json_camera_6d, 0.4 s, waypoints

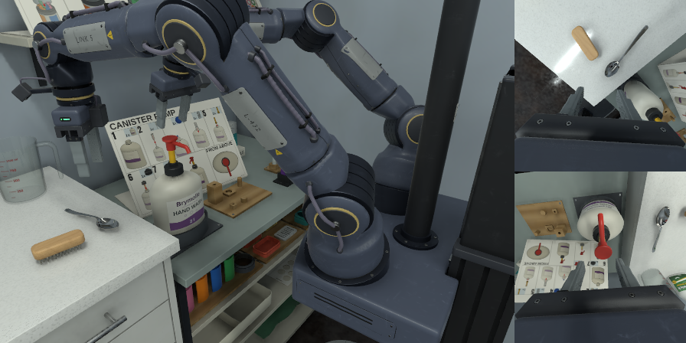R -204 -126 885, -24 77 59, -64 33 -69, 54. L -324 -17 720, 1 90 43, -4 -43 90, 58. Base. Camera 599, -2 -90 -43
{"right": {"position": [-0.204, -0.126, 0.885], "rotation": [0.728, 0.547, -0.413, -0.641, 0.332, -0.692], "gripper": 0.054}, "left": {"position": [-0.324, -0.017, 0.720], "rotation": [-0.999, 0.029, -0.027, -0.037, -0.433, 0.901], "gripper": 0.058}, "base": [0.000, 0.000, 0.000]}

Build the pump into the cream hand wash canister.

{"right": {"position": [-0.161, -0.166, 0.871], "rotation": [0.728, 0.546, -0.414, -0.642, 0.333, -0.691], "gripper": 0.054}, "left": {"position": [-0.324, -0.017, 0.720], "rotation": [-0.999, 0.029, -0.027, -0.037, -0.432, 0.901], "gripper": 0.058}, "base": [0.000, 0.000, -0.001]}
